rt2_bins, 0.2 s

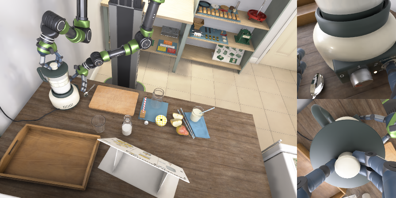R 548 -246 300, 0 0 -100, -87 50 -1, 22, tips 0 -21 144, 12 18 145, -12 20 145. L 471 -206 61, 85 -18 -50, -32 -92 -22, 126, tips 0 75 146, 12 -74 146, -12 -74 146. Base. Camera 1220 289 1010, -63 0 -78, -15 98 12

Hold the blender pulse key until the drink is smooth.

0 128 128 128 128 128 128 240 128 128 128 128 128 128 128 128 128 128 128 128 128 128 128 18 128 128 128 128 128 128 128 128 128 128 128 128
